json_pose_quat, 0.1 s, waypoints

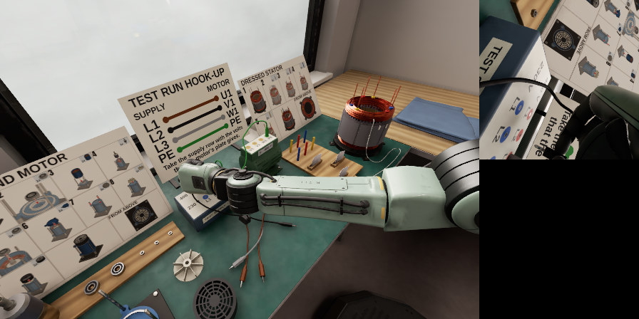R 726 221 921, 73 -57 -38, 60 80 -5, 0, tips 23 42 129, 25 66 131, 8 54 76, -14 51 68. Camera 272 431 1362, 60 -47 -65, -66 -75 -7
{"arm": {"position": [0.726, 0.221, 0.921], "rotation": [0.521, 0.250, 0.792, -0.198], "gripper": 0.000, "thumb": [0.023, 0.042, 0.129], "index": [0.025, 0.066, 0.131], "middle": [0.008, 0.054, 0.076], "ring": [-0.014, 0.051, 0.068]}}

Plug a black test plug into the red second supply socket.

{"arm": {"position": [0.733, 0.221, 0.921], "rotation": [0.540, 0.276, 0.771, -0.197], "thumb": [0.023, 0.048, 0.126], "index": [0.026, 0.059, 0.128], "ring": [-0.014, 0.051, 0.067]}}
